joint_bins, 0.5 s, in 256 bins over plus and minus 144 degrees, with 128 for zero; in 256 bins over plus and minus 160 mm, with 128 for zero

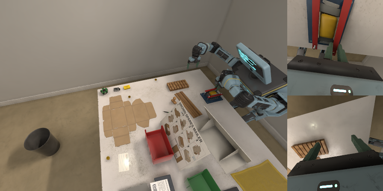R joints 151 66 -98 97 -78 104 -64, 501 -414 158, 0 0 -100, -99 -11 0, 100. L joints 143 -1 -91 106 104 -77 113, 348 -113 90, 0 -13 -99, 11 -99 13, 15. Torso joints 263. Base. Camera 1188 733 1107, -7 -65 -75, -99 15 -3

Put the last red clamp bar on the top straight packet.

128 128 128 128 128 128 128 231 128 125 127 125 129 125 126 0 128 128 128 128
